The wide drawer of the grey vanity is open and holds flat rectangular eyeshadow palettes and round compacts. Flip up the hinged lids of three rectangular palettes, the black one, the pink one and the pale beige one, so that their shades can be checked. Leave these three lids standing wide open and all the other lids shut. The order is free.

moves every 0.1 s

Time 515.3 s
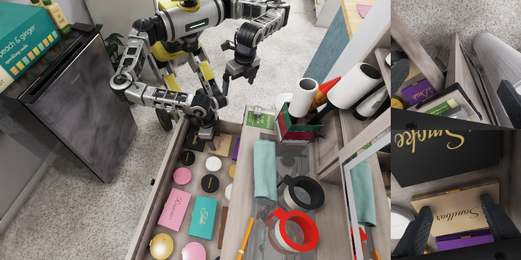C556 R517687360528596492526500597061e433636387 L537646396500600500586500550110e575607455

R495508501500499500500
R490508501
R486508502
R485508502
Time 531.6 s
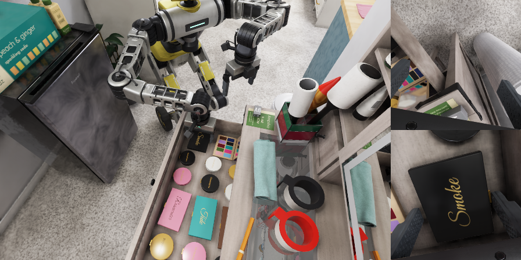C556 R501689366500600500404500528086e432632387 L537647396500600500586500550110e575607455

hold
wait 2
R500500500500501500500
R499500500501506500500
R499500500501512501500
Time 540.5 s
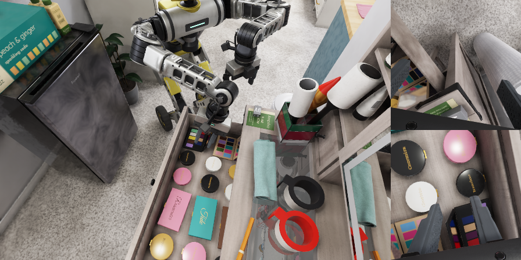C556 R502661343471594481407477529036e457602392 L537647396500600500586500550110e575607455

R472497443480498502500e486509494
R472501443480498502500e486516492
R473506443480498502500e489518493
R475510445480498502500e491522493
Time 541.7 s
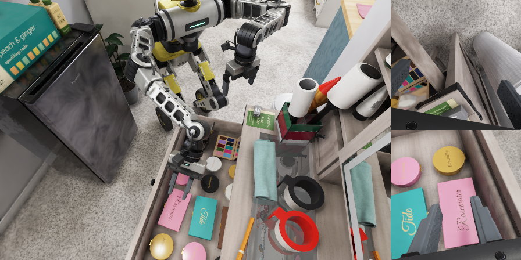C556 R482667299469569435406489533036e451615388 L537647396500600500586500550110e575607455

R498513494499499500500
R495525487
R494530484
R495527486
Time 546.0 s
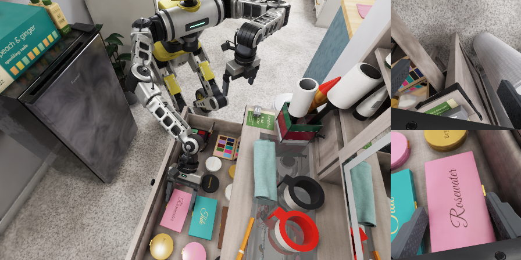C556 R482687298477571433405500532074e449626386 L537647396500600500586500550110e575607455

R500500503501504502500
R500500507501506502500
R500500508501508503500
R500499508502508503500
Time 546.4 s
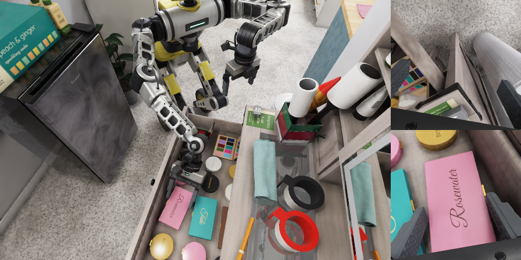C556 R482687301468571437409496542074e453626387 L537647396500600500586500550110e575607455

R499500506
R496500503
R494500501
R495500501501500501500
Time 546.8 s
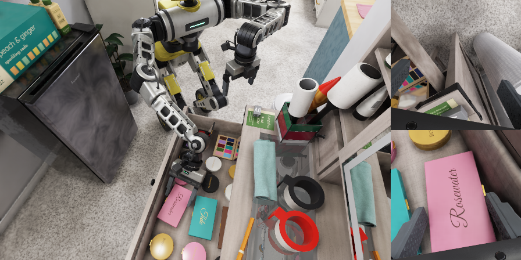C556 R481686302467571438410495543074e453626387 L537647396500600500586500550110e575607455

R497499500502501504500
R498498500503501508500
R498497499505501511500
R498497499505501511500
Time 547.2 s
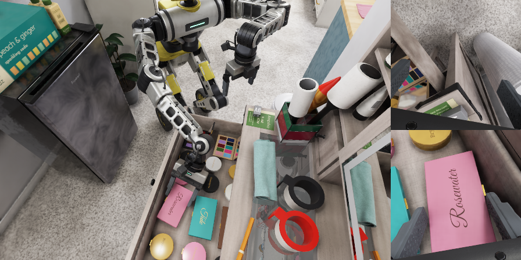C556 R481685302459570441411483542074e458628388 L537647396500600500586500550110e575607455

R498498500503502507500
hold
hold
hold
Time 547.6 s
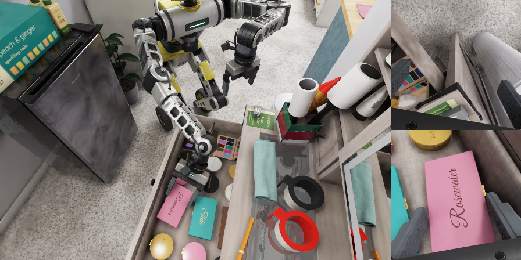C556 R481685302456569442412479542074e463630389 L537647396500600500586500550110e575607455

R500499501502497506500
R502497501503493512500
R506497501503491514500
R507497500504490514500
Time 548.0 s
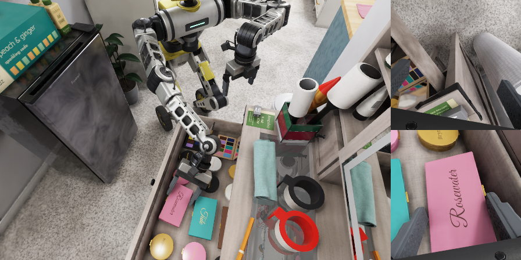C556 R483684302452564441413463532074e466631390 L537647396500600500586500550110e575607455

R507497500504490513500
R507497500503490513500
R507497500503490513500
R507497500504490513500
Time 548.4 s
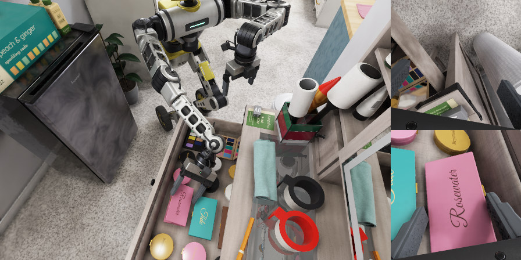C556 R486682302449558436418445516074e470632392 L537647396500600500586500550110e575607455

R507497500504490513500
R506497500503491512500e501504501
R505498501502494508500
R501500500501498503514
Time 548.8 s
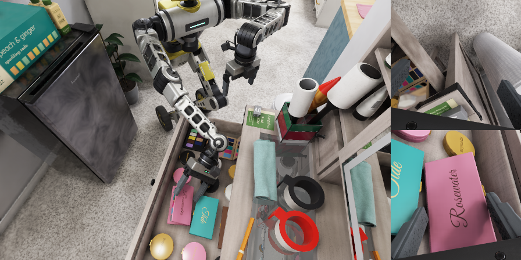C556 R488681302448552433426433506074e471633392 L537647396500600500586500550110e575607455

R501501500501499500508
R501504501
hold
R499502501501501499500
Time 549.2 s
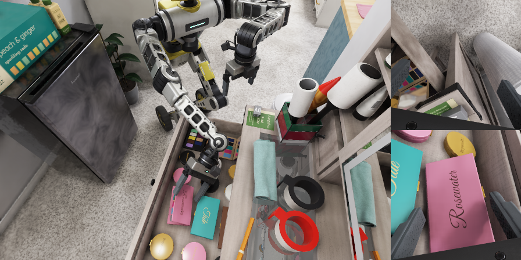C556 R488681302448552432426433505082e471633392 L537647396500600500586500550110e575607455

R498504503503502494500
R497506506506503488500
R496507507507503485500
R497505507506503484500
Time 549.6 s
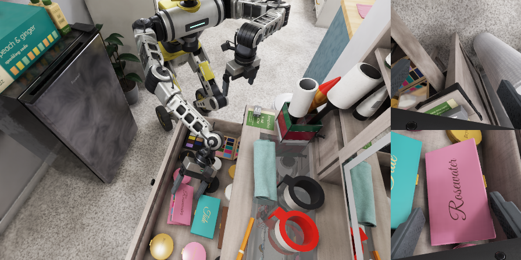C556 R487683304454564438417444503082e464630389 L537647396500600500586500550110e575607455

R498504507506503484500
R498505506507503485500
R499505506507503485500
R499506507507504485497
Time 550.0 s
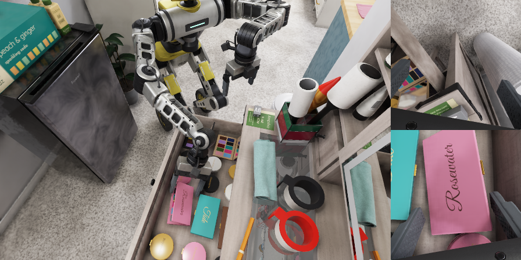C556 R486685307470580448406467503082e455627387 L537647396500600500586500550110e575607455

R500506507507504485500
R501506507506503485500
R502506507506503485497
R502505506506503486500
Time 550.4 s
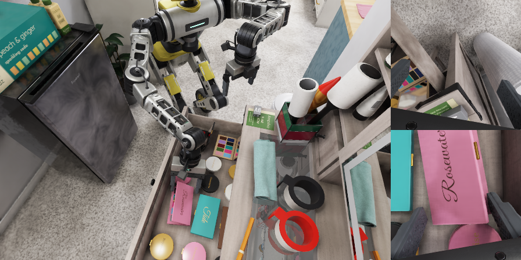C556 R487688310487590458401489506076e446627386 L537647396500600500586500550110e575607455

R502503503504502491500e490499499
hold
hold
hold
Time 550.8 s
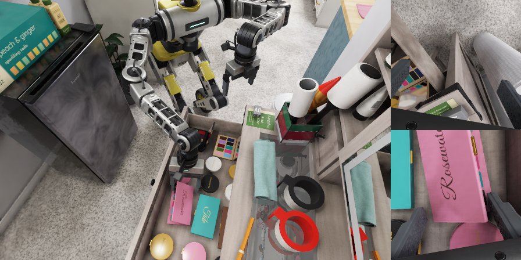C556 R487688311491591460400494507076e444627386 L537647396500600500586500550110e575607455

R501500498500500500492
R503499497500500500476
R505500498
R506501499500500499490
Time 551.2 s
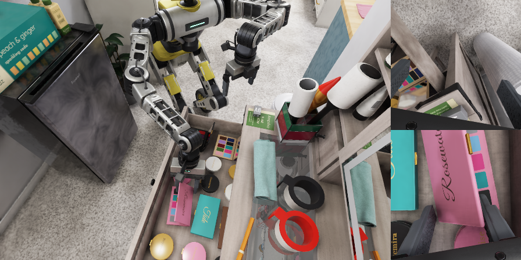C556 R489688310492591460400494507043e446627386 L537647396500600500586500550110e575607455

R507500499
R506500499500500499489
R508499499
R508500499500500498486
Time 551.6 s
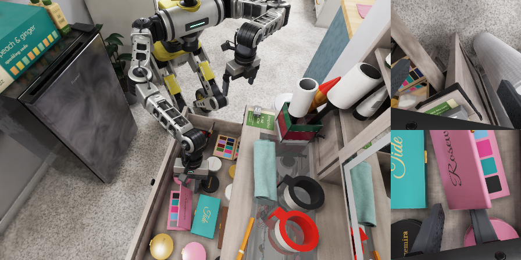C556 R492688310494591460400496507019e449628386 L537647396500600500586500550110e575607455

R508500499500500497500
R507500499499500497500
R505500500499500498500
R501500500500500499500
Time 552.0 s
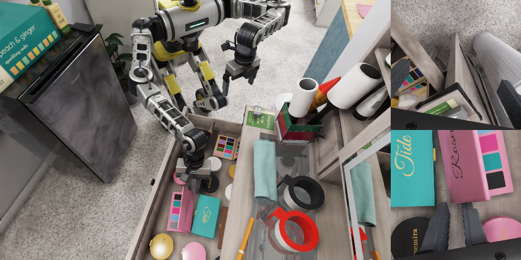C556 R494688309497591459400500507017e450628386 L537647396500600500586500550110e575607455

R500500500
R500500500500500500483
hold
hold
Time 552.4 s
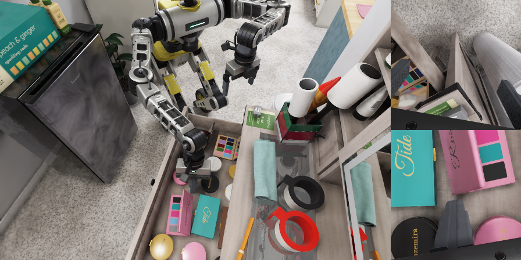C556 R494688309497591459400500507000e450628386 L537647396500600500586500550110e575607455

R500500500
hold
R500499500
R500498500
R498498500501501504500
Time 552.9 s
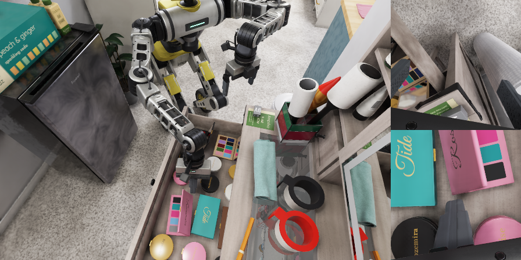C556 R494687309496591460400499507000e449628386 L537647396500600500586500550110e575607455

R497500500501502509500
R496501500501503511500
R495501500501503512500
R495501500501503512500
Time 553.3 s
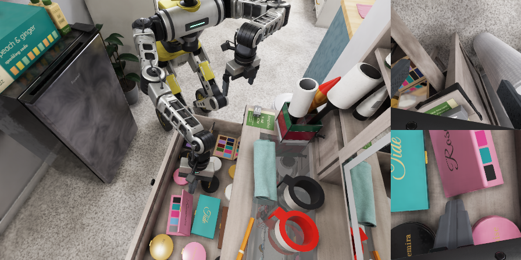C556 R492688309480590461402483511000e459629388 L537647396500600500586500550110e575607455

R497501501501503510524
R498500501501502506500
hold
hold
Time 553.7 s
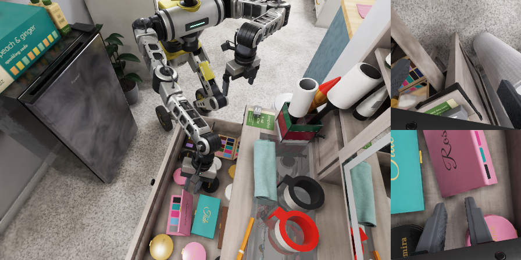C556 R491688310472589463404475513024e469631391 L537647396500600500586500550110e575607455

hold
hold
R504488505
R508475510
R511463515
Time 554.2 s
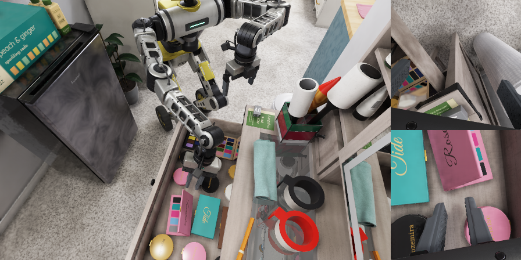C556 R494680313472588463404475513024e465627390 L537647396500600500586500550110e575607455

R513458518501500500540
R507459516504502496540e492473500
R499464514508504492540
R491465520512505489513
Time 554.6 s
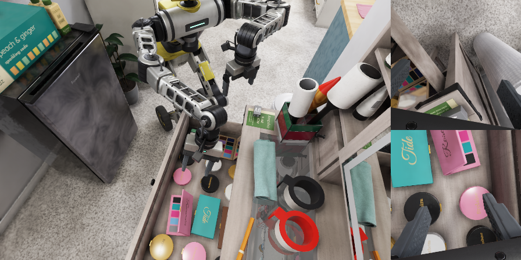C556 R495663320478593471403482515070e460616389 L537647396500600500586500550110e575607455

R488465531514505487500
R486468538514506487500
R485473540514506488500
R486478537513505490500
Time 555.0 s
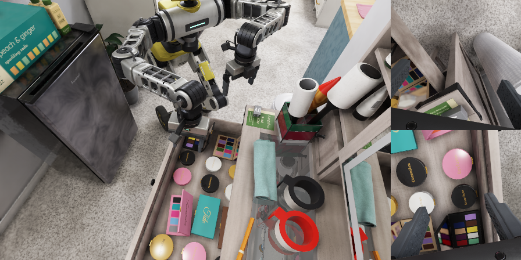C556 R489650336494599491402496521070e443610388 L537647396500600500586500550110e575607455

R488484531511505491500
R494492519507503495500
hold
R501500501502500500500
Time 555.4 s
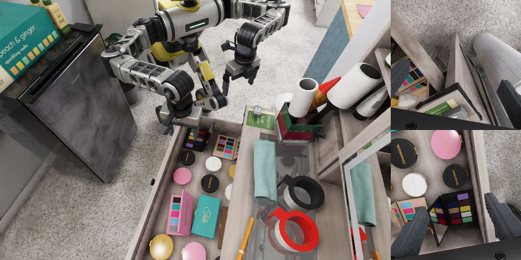C556 R487647342500600499403500524070e434610389 L537647396500600500586500550110e575607455

hold
R500501500
hold
hold
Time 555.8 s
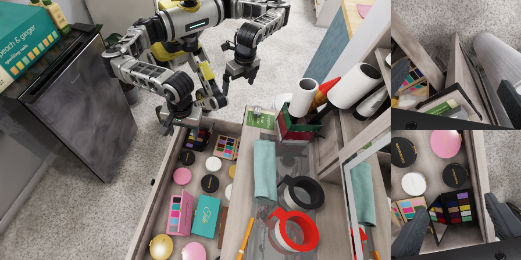C556 R487647342500600500403500524070e435610389 L537647396500600500586500550110e575607455

R501505482493498501480e504498500
R502511464487497501500e509500499
R504518452483495502500e514505498
R504524446480494503500
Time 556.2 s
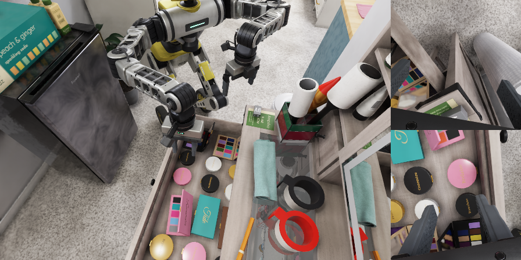C556 R488653326498598481402502518050e439610388 L537647396500600500586500550110e575607455

R502530446479494504500
R501535450479495504500
R501537460480495504500
R500536470484496503500
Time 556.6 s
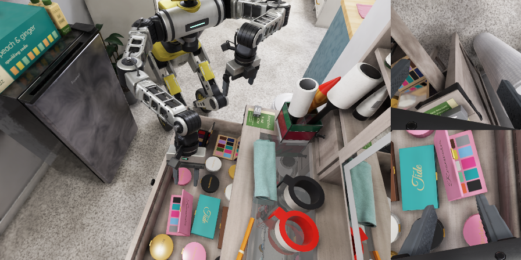C556 R489665309496590456401501511050e443618387 L537647396500600500586500550110e575607455

R498535476490497502500
R498534479
R499528483
R500521487
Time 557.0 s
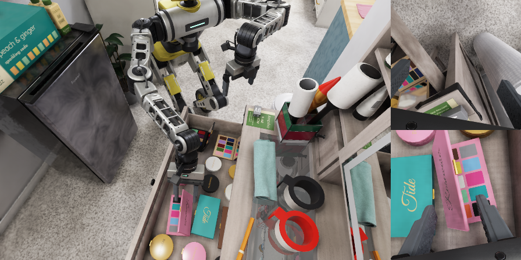C556 R488679300495586449400500509050e449627386 L537647396500600500586500550110e575607455

R500512492
hold
R500500500
hold
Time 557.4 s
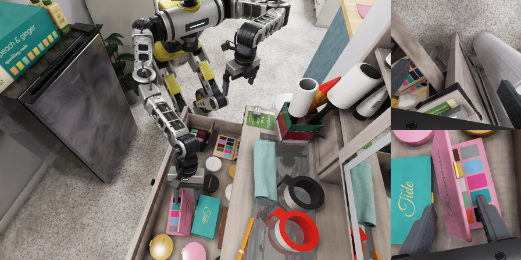C556 R488682298495586449400500509050e452629387 L537647396500600500586500550110e575607455

hold
R501500500500500500486
R502500500500500500473
R504500500
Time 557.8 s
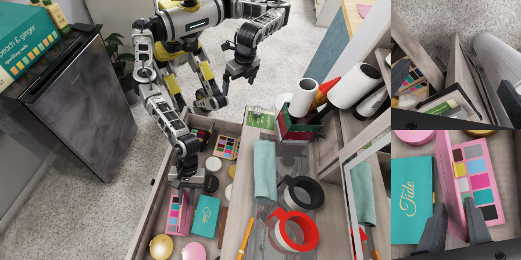C556 R489682298495586449400500508023e453629387 L537647396500600500586500550110e575607455

R505501499500500500495
R507500499
R508500500500500500493
R508500499
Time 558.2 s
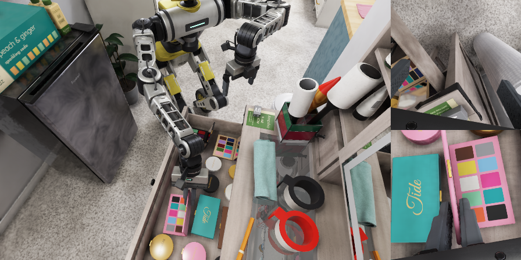C556 R492682297496586449400500509011e457630388 L537647396500600500586500550110e575607455

R508500499
hold
hold
hold
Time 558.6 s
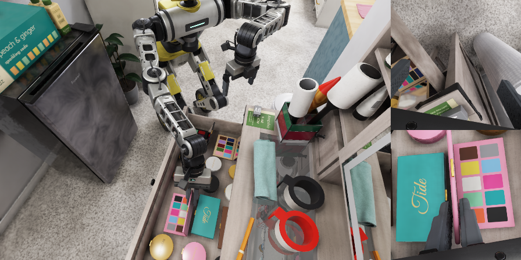C556 R493682297496586449400500509011e461630388 L537647396500600500586500550110e575607455

R500500500500500500489
hold
hold
hold
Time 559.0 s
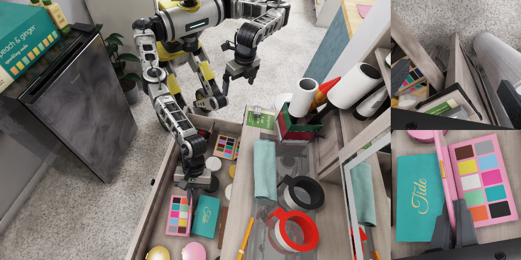C556 R493682297495586449400500509004e461630388 L537647396500600500586500550110e575607455

hold
R500499500
R500499502500501502500
R499499506501502507500
R499500510502503511500
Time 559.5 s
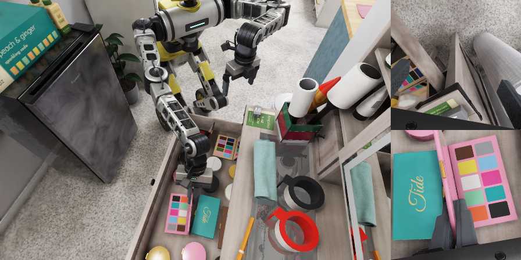C556 R493682299491586449401495510004e462630389 L537647396500600500586500550110e575607455

R498500511501503512500
R497500512501503511500
R497500511502503511500
R499499509502502509500
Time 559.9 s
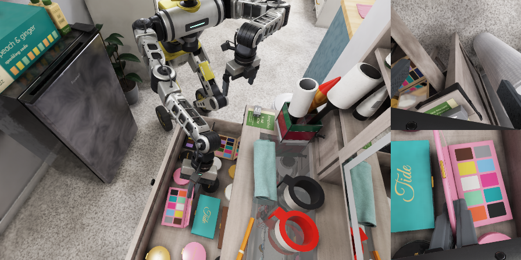C556 R492682304472584452404476514004e468630391 L537647396500600500586500550110e575607455

R500500505
R499500501500501501520
R500500500
hold
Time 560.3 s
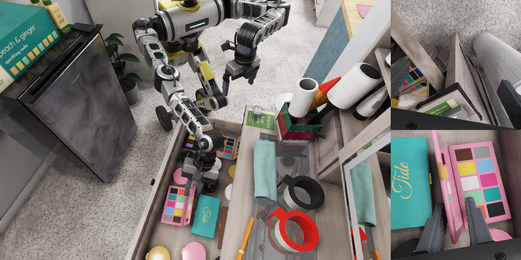C556 R492682304470583453405474515024e471631392 L537647396500600500586500550110e575607455

hold
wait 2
R504489506
R509477513e475477491 Le500501500
R512465519e477470495
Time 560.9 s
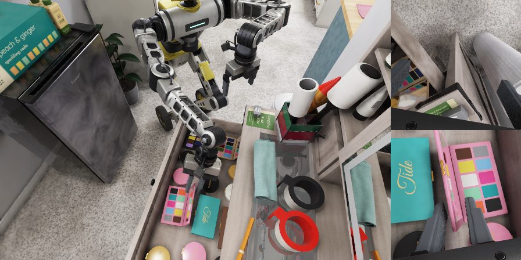C556 R494677307470583453405474515024e466626390 L537647396500600500586500550110e575607455

R513461523501500500540
R507462519506501496540
R500465515511503491534
R492468521515505487500
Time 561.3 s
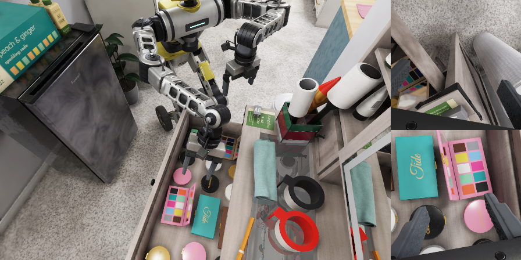C556 R496661315474588460403479515070e460616389 L537647396500600500586500550110e575607455

R489470531517506486500
R486474537518506486500
R486479540519506486500
R486484537518505488500e468494500
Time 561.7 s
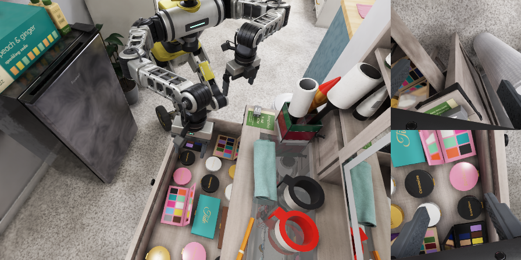C556 R491650330492599486402495521070e446610388 L537647396500600500586500550110e575607455

R489488531515504491500
R494493519509503495500
R498498507503501498500
R500501501
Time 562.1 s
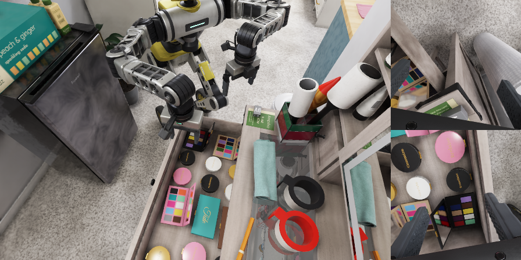C556 R488646339500600500403500524070e438610388 L537647396500600500586500550110e575607455

hold
hold
hold
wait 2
R501501500
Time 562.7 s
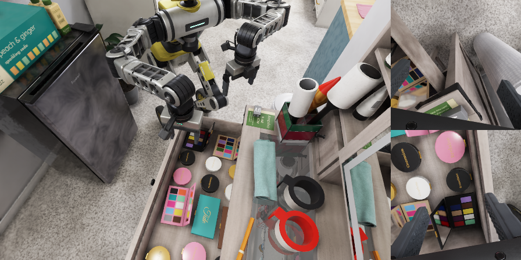C556 R488647339500600500403500524070e438610388 L537647396500600500586500550110e575607455

hold
hold
hold
hold
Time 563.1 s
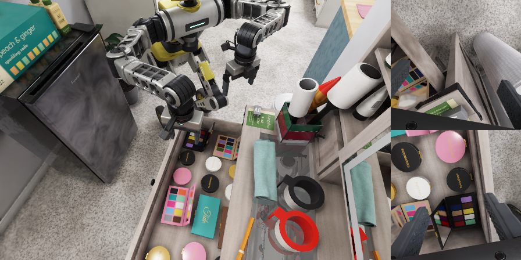C556 R488647339500600500403500524070e438610388 L537647396500600500586500550110e575607455

hold
hold
hold
hold
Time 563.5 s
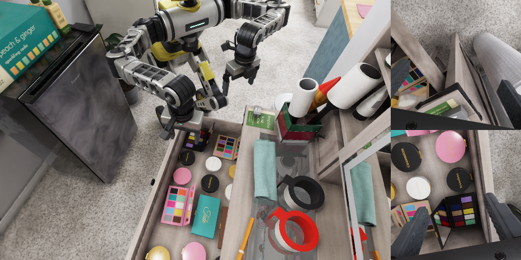C556 R488647339500600500403500524070e438610388 L537647396500600500586500550110e575607455

done
